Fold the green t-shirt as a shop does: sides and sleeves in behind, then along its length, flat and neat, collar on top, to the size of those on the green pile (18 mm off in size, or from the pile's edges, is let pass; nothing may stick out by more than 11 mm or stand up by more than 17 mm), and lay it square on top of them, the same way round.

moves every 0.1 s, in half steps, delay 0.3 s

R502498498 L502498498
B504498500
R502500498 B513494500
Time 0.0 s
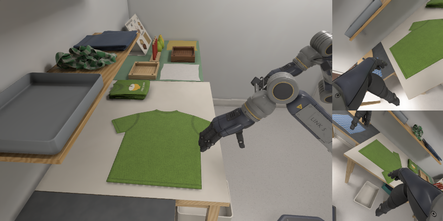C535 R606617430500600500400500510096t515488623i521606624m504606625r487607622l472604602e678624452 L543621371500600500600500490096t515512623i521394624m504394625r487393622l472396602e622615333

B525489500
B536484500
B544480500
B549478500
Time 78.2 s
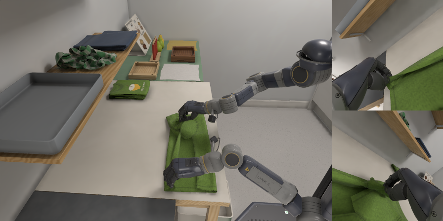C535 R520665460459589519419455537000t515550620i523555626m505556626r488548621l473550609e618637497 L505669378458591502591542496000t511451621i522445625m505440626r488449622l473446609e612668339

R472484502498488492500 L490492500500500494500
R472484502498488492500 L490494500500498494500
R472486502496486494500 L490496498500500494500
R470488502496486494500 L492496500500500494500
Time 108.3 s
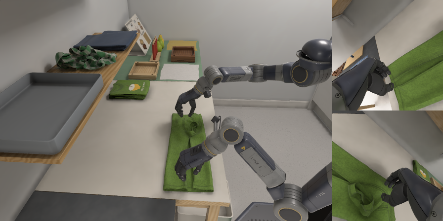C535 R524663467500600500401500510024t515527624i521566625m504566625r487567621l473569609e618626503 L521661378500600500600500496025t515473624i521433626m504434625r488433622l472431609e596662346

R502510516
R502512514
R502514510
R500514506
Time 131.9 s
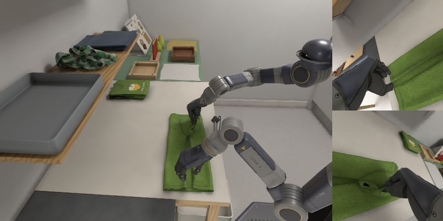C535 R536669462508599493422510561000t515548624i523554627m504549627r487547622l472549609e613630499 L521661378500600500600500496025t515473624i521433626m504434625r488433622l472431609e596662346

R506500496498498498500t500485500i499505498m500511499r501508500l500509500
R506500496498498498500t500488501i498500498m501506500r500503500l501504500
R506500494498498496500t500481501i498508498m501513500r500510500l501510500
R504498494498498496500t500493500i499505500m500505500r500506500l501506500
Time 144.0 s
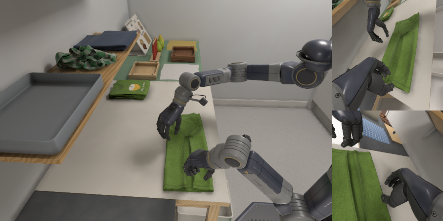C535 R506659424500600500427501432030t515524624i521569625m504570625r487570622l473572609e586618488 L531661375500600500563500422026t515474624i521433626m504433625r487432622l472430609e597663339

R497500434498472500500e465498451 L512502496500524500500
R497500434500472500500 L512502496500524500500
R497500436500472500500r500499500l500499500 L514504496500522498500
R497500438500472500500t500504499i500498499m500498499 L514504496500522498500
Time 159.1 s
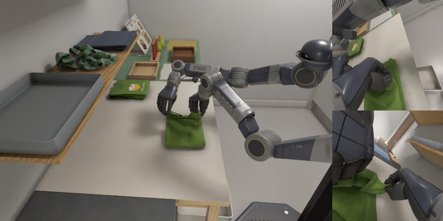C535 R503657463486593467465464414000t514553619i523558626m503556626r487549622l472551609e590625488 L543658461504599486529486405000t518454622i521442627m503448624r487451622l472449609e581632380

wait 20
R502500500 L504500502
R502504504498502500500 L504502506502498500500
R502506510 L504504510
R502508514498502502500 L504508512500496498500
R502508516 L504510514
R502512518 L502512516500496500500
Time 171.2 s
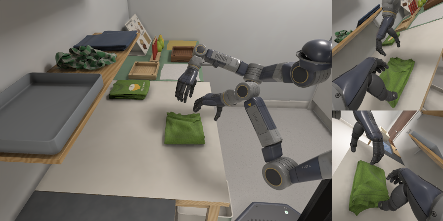C535 R528647482487597482451478416070t515504624i521589625m504589625r487590622l472591609e616628502 L546649449483598514578522442077t515499624i521407625m504407625r488407622l472406607e597654369

R544500481488520510500t500499500i500501500m500501500 L472498468496480494500t500503500i499497500m500497500r500497500l500497499
R544500477490520512500t500498500i500501500r500501500l499504498 L472500468498482494500t500503500i499498500m500497500r500497500
R542500473490520512500t500499500i500501500m500501500 L472502468500484496500
R542500471492520514500t500499500i500502500m500502500r500502500l499505498 L472504470498484496500t500502500i500498500m500498500r500498500l500498499
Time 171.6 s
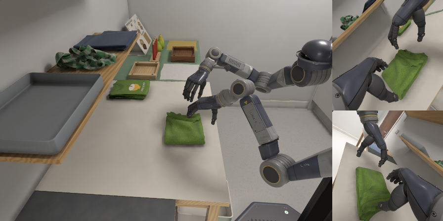C535 R537646478478594475440466428073t515503624i521591625m504591625r487591622l473590609e630639498 L539648441487599507589515456088t515504624i522402625m504402625r488402622l472402606e594652370

R542500467492520514500t500499500 L472506472498484496500
R543500463490520514500t500498500r500502500 L470506474500484496500t500501500i500498500m500498500r500498500l500498499
R543502461490520514500l500504498e520566384 L470508474500484496500
R543502459492520512500i500501500m500501500l500505498e498566358 L472510474498484496500t501502500i500499500m500498500r500498500l500498499
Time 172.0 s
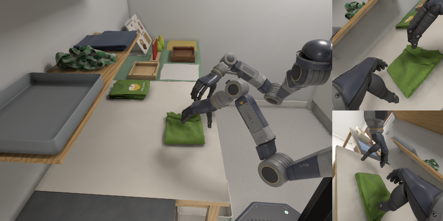C535 R546646473465589472433455440076t515501624i521592626m504592625r487592622l473590609e643651487 L533649434490599504594510468094t515508624i521399625m504399625r487399622l472400604e592650370

R541502457492520512500e476554340 L474512476498484496500m500498500
R539502455492520512500t500499500i500502500m500502500r500501500e457536323 L474512478500484494500t500502500i500499500m500498500r500498500
R539504453492518512500e443512315 L474512482500484494500
R539506449492518512500t500499500r501502500l499502499e445484319 L474514484498484496500t500501500i500498500m500498500r500498500l500499499
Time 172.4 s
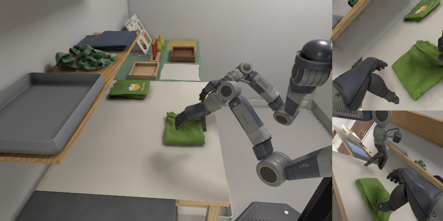C535 R555646465451583473430444455079t515500624i521593626m504593625r487594622l473592608e648665462 L526651428493600502598507479096t515509624i521397625m504397625r487397622l472398603e591649370

R535506452492518512500e460464341 L476514486498486498500t500501500
R533510454494514510500t500499500i500501500m500501500e480454368 L480512488500488498500
R527508464496510506500e491456404 L486508492500490498500
R520504472496508504500e499466436 L490506494500492498500i500499500
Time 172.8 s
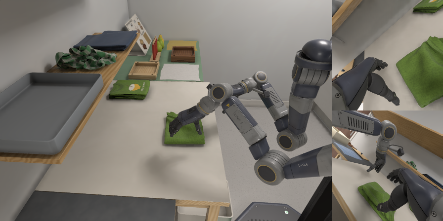C535 R562647455439576477431435470082t515499624i521595626m504595625r487595622l473595607e636668422 L521654424497600501600503491096t515511623i521396625m504395625r487394622l472397603e588647370

R512502484e502480466 L494504496
Re502494492
hold
hold
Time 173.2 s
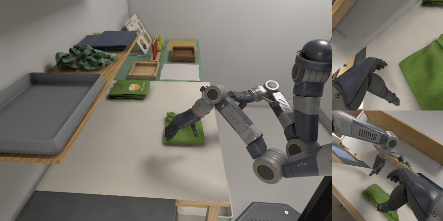C535 R567648448432571480432429479083t515498624i521596626m504596625r488596622l473594608e633659398 L517657423499600500600501499096t515512623i521394624m504394625r487394622l473399604e587646371

R502500498
hold
L500498498
L498498496 B498499500
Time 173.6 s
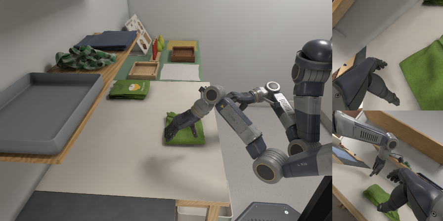C535 R568648447432571480432429480084t515498624i521596626m504596625r488596622l473594608e633658397 L516657423499600500600501500096t515512623i521394624m504394625r487394622l473399604e587646371

L494498494 B496497500
L490498492 B494496500
L486498492 B492495500
L482498490 B490494500
L478498486 B489493500
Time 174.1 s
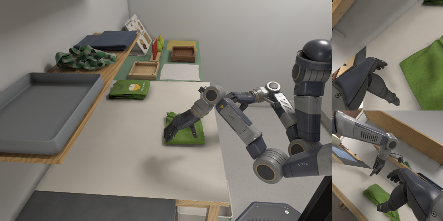C535 R569648448432571480432429479084t515498624i521596626m504596625r488596622l473594608e634658398 L516657422500600500600500500096t515512623i521394624m504394625r487394622l473399604e588646371

L476498486 B489492500
L476498486 B488492500
L476500486 B487492500
L476498484 B488492500
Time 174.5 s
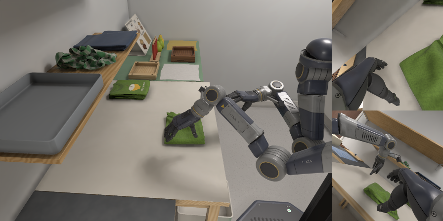C535 R574648450432571480432429480084t515498624i521596626m504596625r488596622l473594608e639658400 L516657422499600500600501500096t515512623i521394624m504394625r487394622l473399604e591645373

L478498486 B489492500
L480498488 B490493500
L482500488 B491494500
L486498490 B492495500
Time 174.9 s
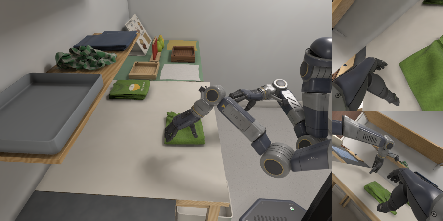C535 R579648453432571480432429480084t515498624i521596626m504596625r488596622l473594608e644658403 L516657422499600500600501500096t515512623i521394624m504394625r487394622l473399604e593644375

L490498492 B494496500
L496498494 B497498500
L498500496
L498500496 B500499500
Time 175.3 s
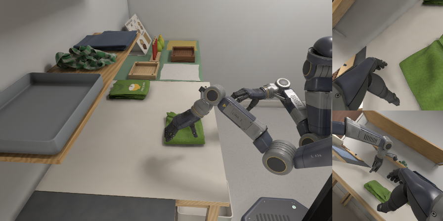C535 R583648455432571480432429480084t515498624i521596626m504596625r488596622l473594608e648658405 L517657423500600500600500500096t515512623i521394624m504394625r487394622l473399604e596642376

L500498494
L502496494 B500498499
L504498494 B500497499
L502500492 B500496500
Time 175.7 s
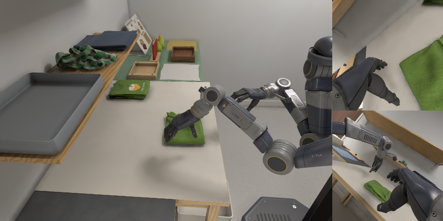C535 R583648456432571480432430479084t515498624i521596626m504596625r488596622l473594608e649658406 L516657422500600500600500500096t515512623i521394624m504394625r487394622l473399604e596642377

L500500490 B500495500
L500500488 B500494500
L502498486 B500494500
L502498486 B500493500
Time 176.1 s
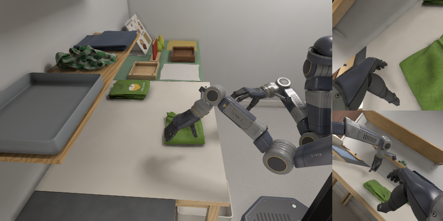C535 R584648457432571480432429480084t515498624i521596626m504596625r488596622l473594608e649658407 L516657422499600500600501499096t515512623i521394624m504394625r487394622l473399604e596643377

L500498484 B500492500
L500498482 B500492500
L500498480 B500491500
L498500478 B500490500
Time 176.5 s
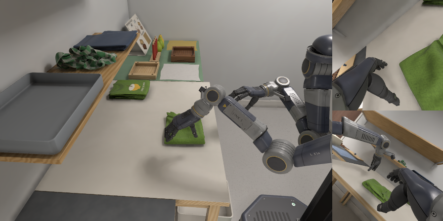C535 R584648460432571480432429480084t515498624i521596626m504596625r488596622l473594608e649658411 L516657423499600500600501499096t515512623i521394624m504394625r487394622l473399604e597644379

L498500478 B500489500
L500498478 B500489499
L500498474 B500488499
L498498472 B500488500
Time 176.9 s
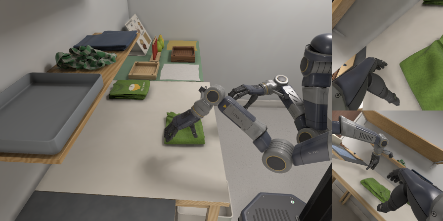C535 R584648464432571480432429480084t515498624i521596626m504596625r488596622l473594608e650658414 L516657422499600500600501499096t515512623i521394624m504394625r487394622l473399604e597645381

L498500472 B500487500
L500498472 B500486500
L500498472 B500486500
L498498472 B499485500
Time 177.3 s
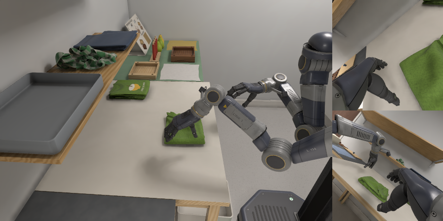C535 R585648469432571480432429480084t515498624i521596626m504596625r488596622l473594608e650658419 L516657422499600500600501499096t515512623i521394624m504394625r487394622l473399604e598647383

L498500468 B499485500
L498498466 B500485500
L498498468 B501484499
L498500468 B500483499
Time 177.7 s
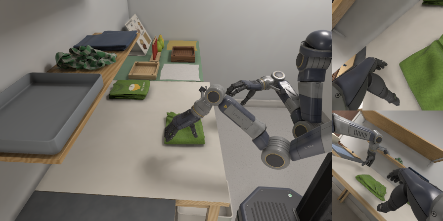C535 R586648476432571480432429480084t515498624i521596626m504596625r488596622l473594608e651658425 L516657422499600500600501499096t515512623i521394624m504394625r487394622l473399604e599648387

L498500468 B500483500
L500498466 B500484500
L499498464 B500484500
L497500464 B500483500
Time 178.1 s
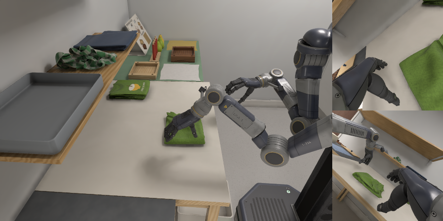C535 R586649483432571480432430480084t515498624i521596626m504596625r488596622l473594608e652658432 L516657423500600500600500499096t515512623i521394624m504394625r487394622l473399604e600650391

L499498464 B500482500
L498498466 B500482499
L498498466 B500483499
L499498464 B500483500
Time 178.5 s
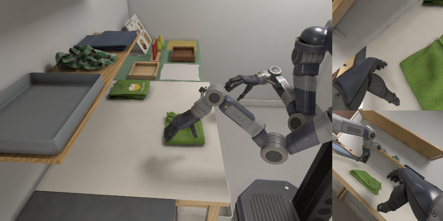C535 R587648490432571480432429480084t515498624i521596626m504596625r488596622l473594608e652658439 L516657422499600500600501499096t515512623i521394624m504394625r487394622l473399604e601651396

L499498464 B500483500
L499500464 B500483500
L498500466 B500483499
L498498466 B500483499
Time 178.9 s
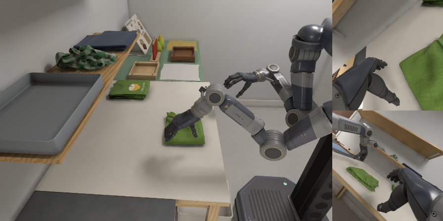C535 R588648499432571480432429480084t515498624i521596626m504596625r488596622l473594608e653658449 L516657422499600500600501499096t515512623i521394624m504394625r487394622l473399604e602652402

L498498466 B500483500
L498500466 B500483500
L498500466 B500483500
L498498468 B500484500
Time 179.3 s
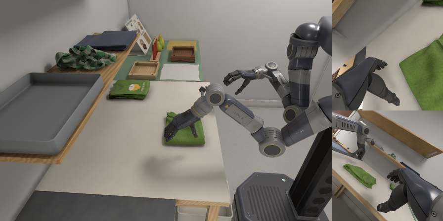C535 R589648505432571480432429480084t515498624i521596626m504596625r488596622l473594608e654658454 L516657423499600500600501499096t515512623i521394624m504394625r487394622l473399604e602653405

L498498468 B500485500
L498498470 B500485499
L498498470 B500485499
L498498470 B500485500
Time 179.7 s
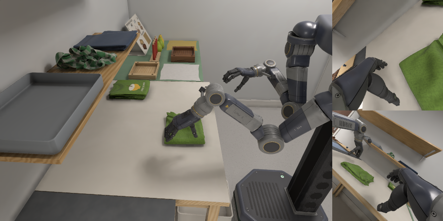C535 R590648513432571480432429480084t515498624i521596626m504596625r488596622l473594608e655658463 L516657423499600500600501499096t515512623i521394624m504394625r487394622l473399604e603653411

L500498472 B500486500
L500498474 B500487500
L498498474 B500487500
L498498474 B500488500
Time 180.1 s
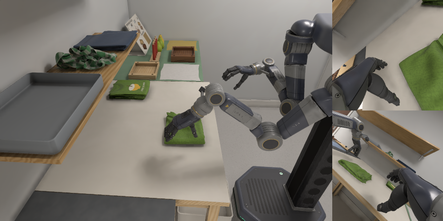C535 R591648519432571480432429480084t515498624i521596626m504596625r488596622l473594608e655658468 L516657423499600500600501499096t515512623i521394624m504394625r487394622l473399604e603653414

L498498476 B500488500
L500498478 B500489499
L500500480 B500490500
L500500482 B500491500
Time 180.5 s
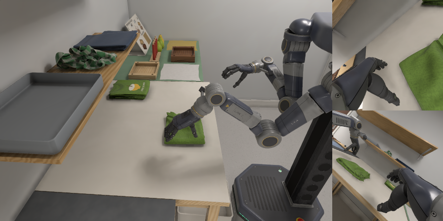C535 R591648525432571480432429480084t515498624i521596626m504596625r488596622l473594608e656658474 L516657423499600500600501499096t515512623i521394624m504394625r487394622l473399604e603653418

L500500482 B500491500
L500498484 B500491499
L500498486 B500492500
L500498486 B500493500
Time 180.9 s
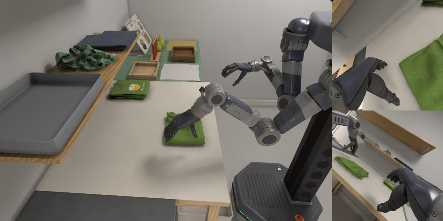C535 R592648529432571480432429480084t515498624i521596626m504596625r488596622l473594608e656658478 L516657423500600500600500499096t515512623i521394624m504394625r487394622l473399604e603653421

L500498486 B500494500
L500498488 B500495500
L502498492 B500496500
L502498494 B500497500
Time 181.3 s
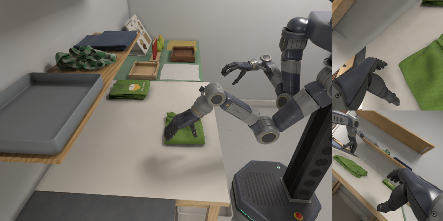C535 R592648532432571480432429480084t515498624i521596626m504596625r488596622l473594608e657658482 L516657423499600500600501499096t515512623i521394624m504394625r487394622l473399604e603653423

L502500496 B500498500
B500498500
L502500498
hold
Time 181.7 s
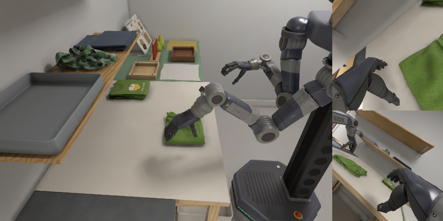C535 R592648534432571480432429480084t515498624i521596626m504596625r488596622l473594608e657658483 L516657423499600500600501499096t515512623i521394624m504394625r487394622l473399604e603653425

hold
hold
L502502500
L502508502
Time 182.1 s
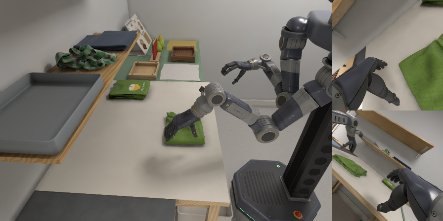C535 R592648534432571481432429480084t515498624i521596626m504596625r488596622l473594608e657658484 L516657423499600500600501499096t515512623i521394624m504394625r487394622l473399604e603653425

L502514502
L502518502
L504522502
L504526504500498500500
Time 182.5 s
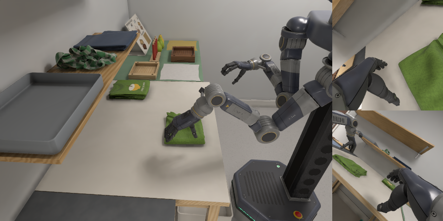C535 R592648534432571481432429480084t515498624i521596626m504596625r488596622l473594608e657658484 L516659423499600500600501499096t515512623i521394624m504394625r487394622l473399604e604653425

L502528504
L502528504
L504528504
L502526506
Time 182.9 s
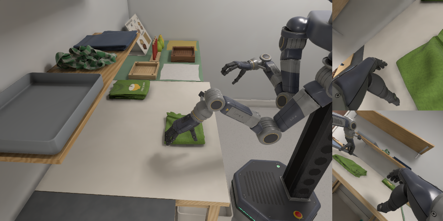C535 R592648534432571481432429480084t515498624i521596626m504596625r488596622l473594608e657658484 L517664424500600500600500499096t515512623i521394624m504394625r487394622l473399604e606655425

L502528506
L504530506
L504526506
L504520510
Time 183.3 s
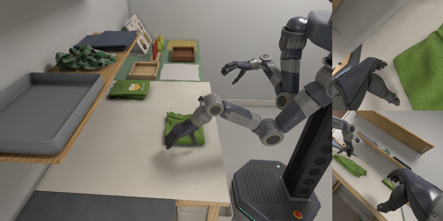C535 R592648534432571481432429480084t515498624i521596626m504596625r488596622l473594608e657658484 L517670425500600500600500499096t515512623i521394624m504394625r487394622l473399604e609657425

L502512516500502500500
L498504522500504500500
L492500520500510500500
L488498518500514500500
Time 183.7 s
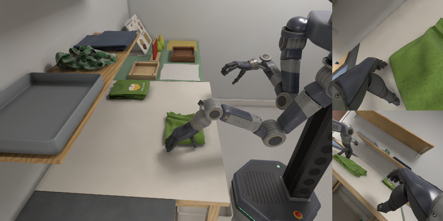C535 R592648534432571481432429480084t515498624i521596626m504596625r488596622l473594608e657658484 L517676426500600500600500499096t515512623i521394624m504394625r487394622l473399604e612659425

L486498516500514500500
L486498516500514500500
L488498516500516502500
L490498518500516502500
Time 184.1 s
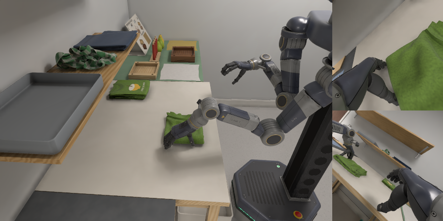C535 R592648534432571481432429480084t515498624i521596626m504596625r488596622l473594608e657658484 L515676431500600500600500491096t515512623i521394624m504394625r487394622l473399604e611658426

L490498518500516500500
L490498520500516500500
L490498520500514500500
L490498520500514500500
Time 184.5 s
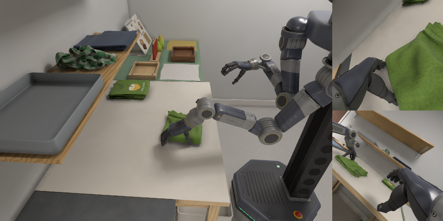C535 R592648534432571481432429480084t515498624i521596626m504596625r488596622l473594608e657658484 L512676434500600500598500480096t515512623i521394624m504394625r487394622l473399604e608656426

L492498520500516500500
L494498518500516500500
L494498516500512502500
L494498516500510502500
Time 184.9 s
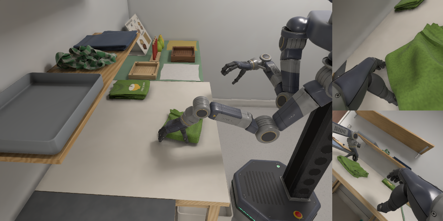C535 R592648534432571481432429480084t515498624i521596626m504596625r488596622l473594608e657658484 L509676439500600500594500467096t515512623i521394624m504394625r487394622l473399604e604653426

L496498514500510500500
L498498510
L500498504500502500500
hold
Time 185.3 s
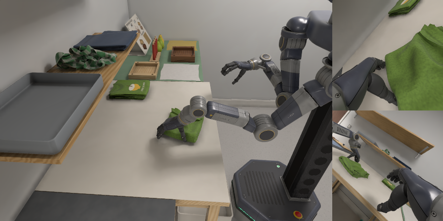C535 R592648534432571481432429480084t515498624i521596626m504596625r488596622l473594608e657658484 L507676442500600500592500460096t515512623i521394624m504394625r487394622l473399604e603652426

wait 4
L504500502
hold
hold
hold
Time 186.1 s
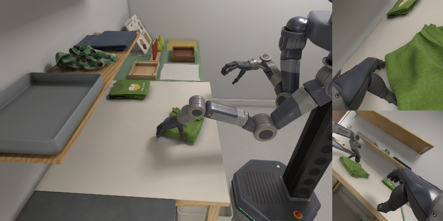C535 R592648534432571481432429480084t515498624i521596626m504596625r488596622l473594608e657658484 L507676443500600500591500458096t515512623i521394624m504394625r487394622l473399604e602651426

L500498502500502500500
L498498506500506500500
L498498510502508500500
L498498514502508500500
L496498516500510502500
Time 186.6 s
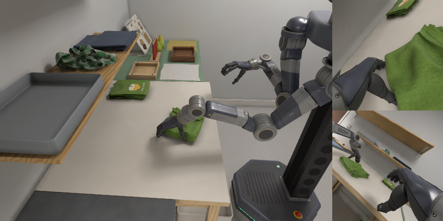C535 R592648534432571481432429480084t515498624i521596626m504596625r488596622l473594608e657658484 L507676444500600500590500457096t515512623i521394624m504394625r487394622l473399604e602651426

L496498520500514502500
L496498520500514500500
L496498520500514500500
L498498520500514500500
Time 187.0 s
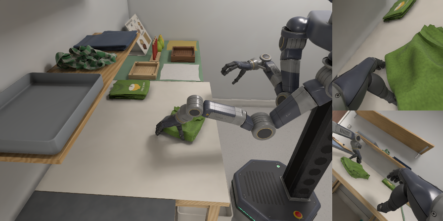C535 R592648534432571481432429480084t515498624i521596626m504596625r488596622l473594608e657658484 L506676447500600500587500450096t515512623i521394624m504394625r487394622l473399604e600650427

L498498520500514500500
L498498520500512500500
L498498522500512500500
L500498522500514500500
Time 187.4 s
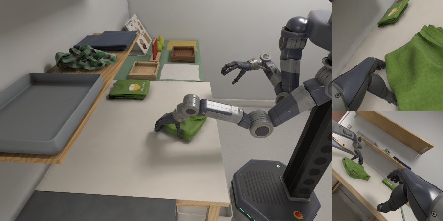C535 R592648534432571481432429480084t515498624i521596626m504596625r488596622l473594608e657658484 L505676451500600500581500441096t515512623i521394624m504394625r487394622l473399604e598648427

L500498520500514502500
L500498520500514502500
L502500520500514500500
L502498520502514500500
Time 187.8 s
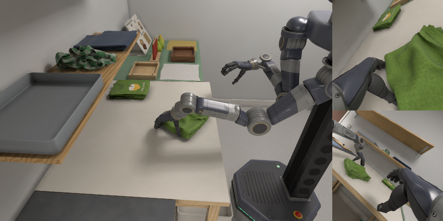C535 R592648534432571481432429480084t515498624i521596626m504596625r488596622l473594608e657658484 L504676456500600500575500433096t515512623i521394624m504394625r487394622l473399604e595645428

L502498520500512500500
L502498520500512500500
L504498520500514500500
L504498518500512500500
